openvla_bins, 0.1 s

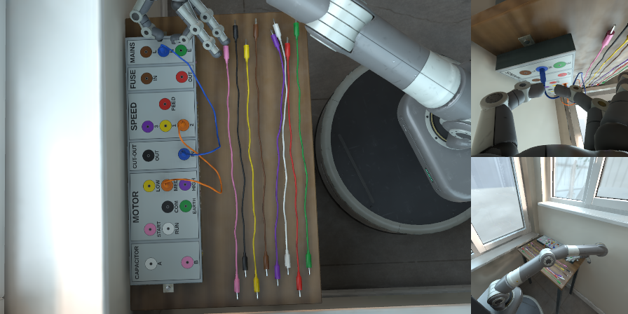R -151 -258 1327, -5 78 62, 96 22 -20, 16, tips 0 -21 158, 30 123 158, 0 18 160, -30 124 157. Base. Camera 1373, -1 -12 -99

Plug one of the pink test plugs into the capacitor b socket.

133 122 120 134 125 126 26 128 128 128 128 128 128 128 128 128 128 128 128 128 128 128
